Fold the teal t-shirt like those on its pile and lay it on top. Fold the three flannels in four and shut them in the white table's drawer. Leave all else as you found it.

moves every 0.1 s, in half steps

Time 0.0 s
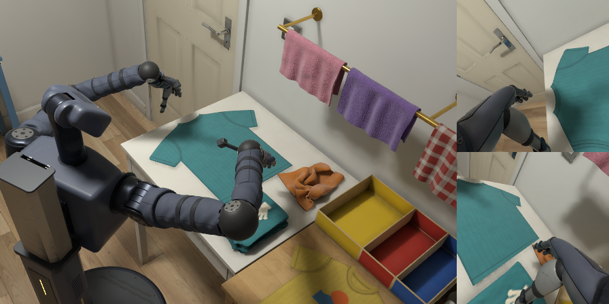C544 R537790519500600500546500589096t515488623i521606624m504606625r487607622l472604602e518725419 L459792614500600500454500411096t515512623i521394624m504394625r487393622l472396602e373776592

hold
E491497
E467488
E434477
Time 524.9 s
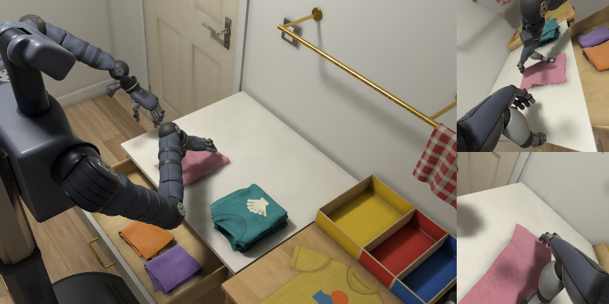C544 R483817560500600500577500564096t515464606i521629607m504631609r487631605l470623586e471777464 L439800592501600500406501534062t515492625i521415626m504415625r487414622l473415610e349712599

R499534501
R499532501
R500520500
R500506500
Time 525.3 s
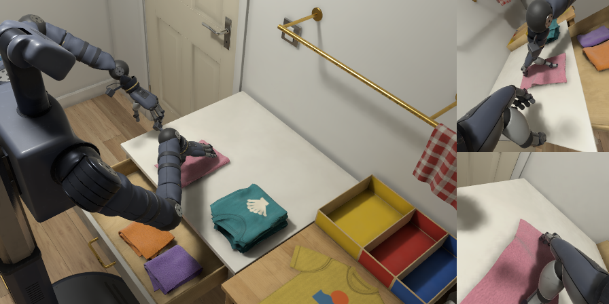C544 R483823560500600500577500564096t515464606i521629607m504631609r487631605l470623586e470778464 L439801592501600500406501534062t515492625i521415626m504415625r487414622l473415610e349712599

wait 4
R501498499
hold
hold
hold
R500502500
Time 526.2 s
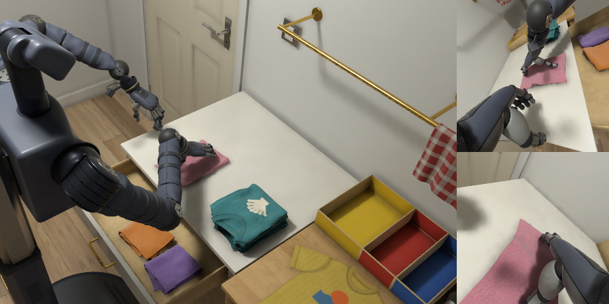C544 R483823560500600500577500564096t515464606i521629607m504631609r487631605l470623586e470778463 L439801592501600500406501534062t515492625i521415626m504415625r487414622l473415610e349712599

R500504500
R500504500
hold
R500502500
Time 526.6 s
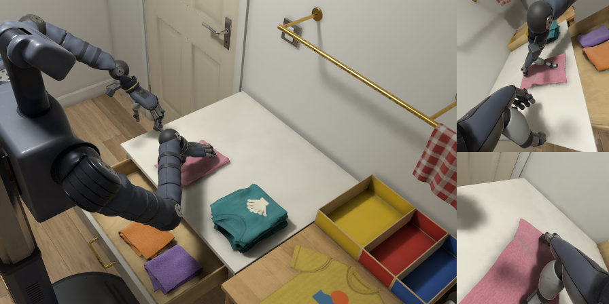C544 R483824560500600500577500564096t515464606i521629607m504631609r487631605l470623586e470778463 L439801592501600500406501534062t515492625i521415626m504415625r487414622l473415610e349712599

R500504500
R500504500
hold
R500504500
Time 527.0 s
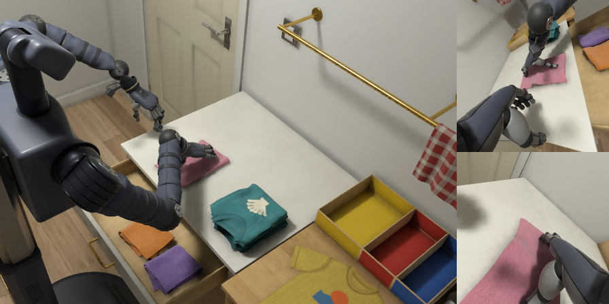C544 R483825560500600500577500564096t515464606i521629607m504631609r487631605l470623586e470779463 L439800592501600500406501534062t515492625i521415626m504415625r487414622l473415610e349712599

hold
R499504499m501500499
hold
R500504500
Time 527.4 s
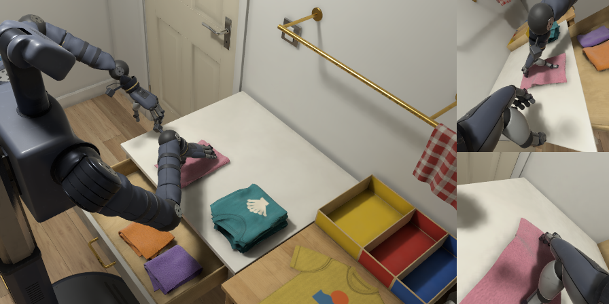C544 R483825560500600500577500564096t515464606i521630607m504631607r487631605l470623586e469779463 L439800592501600500406501534062t515492625i521415626m504415625r487414622l473415610e349712599

Rm500499500
Rm500499501
hold
R500502500500500500500i501500500
R499502499500494500500
R497502497500480500500m500499501
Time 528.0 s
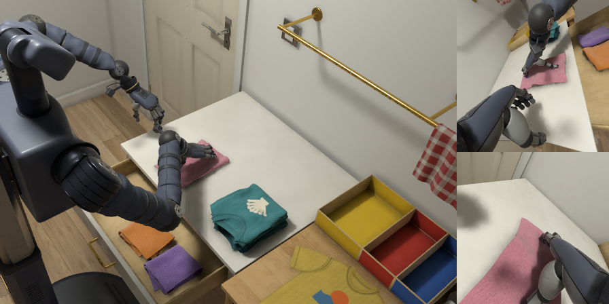C544 R483825560500600500574500567096t515464606i521630607m504631608r487631605l470623586e470779463 L439801592501600500406501534062t515492625i521415626m504415625r487414622l473415610e349712599

R497504497500470500500
R496504498500468500500m501498501
R494504497500468500500
R496504496500468500500t500500501i500500501
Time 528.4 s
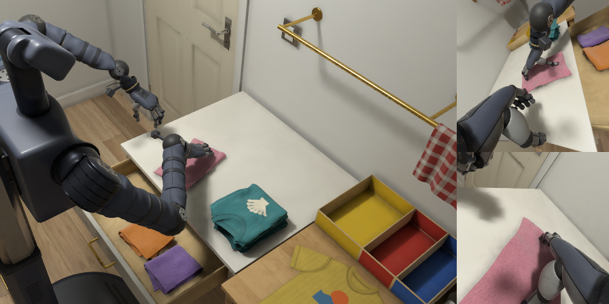C544 R482825560501600500559499580096t515463606i521630607m504630608r487631605l470623586e474778459 L439800592501600500406501534062t515492625i521415626m504415625r487414622l473415610e349712599

R494502497499466501500
R497504497499466501500
R497506497500466500500m501499501
R496506496500468500500t498501500
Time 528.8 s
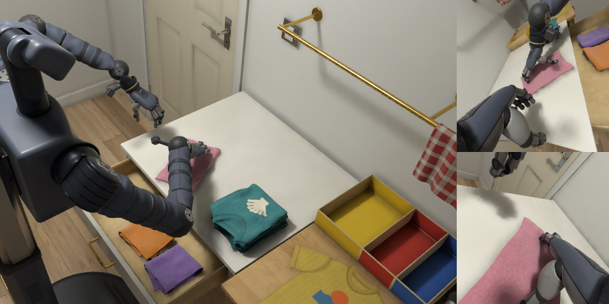C544 R481825560501600500535499594096t517463606i521631607m504631608r487631605l470623586e478776457 L439800592501600500406501534062t515492625i521415626m504415625r487414622l473415610e349712599

R496504496499468501500i500499500
R496506496499466501500t497501500
R496506496500466500500i500498501
R496504496500466500500m501498502
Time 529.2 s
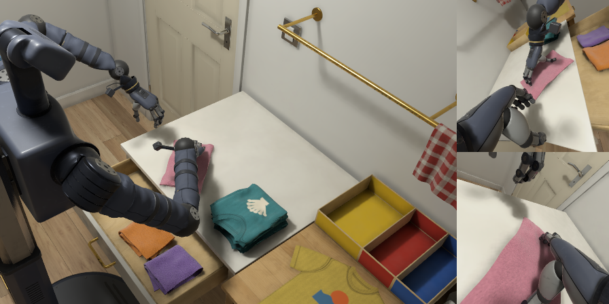C544 R480825559501600501512499599096t515463606i521630607m504631608r487631605l470623586e483773455 L439800592501600500406501534062t515492625i521415626m504415625r487414622l473415610e349712599

R496506496499466501500
R497506497499466501500t499501501
R496506496499468501500
R496506496499468501500
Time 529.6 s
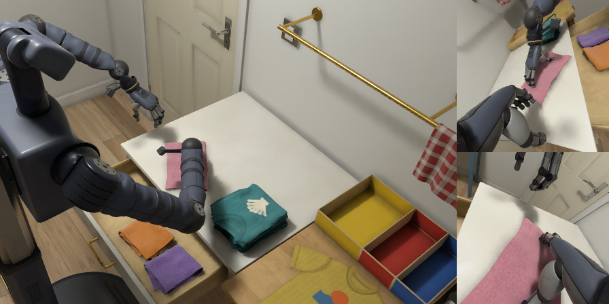C544 R479825559500600501488499599096t515464606i521630607m504630608r487631605l470623585e487770455 L439800592501600500406501534062t515492625i521415626m504415625r487414622l473415610e349712599

R496506496499466501500i501499501
R496506496499466501500m501498501
R496506496497466500500
R494506497499466499500i501499500
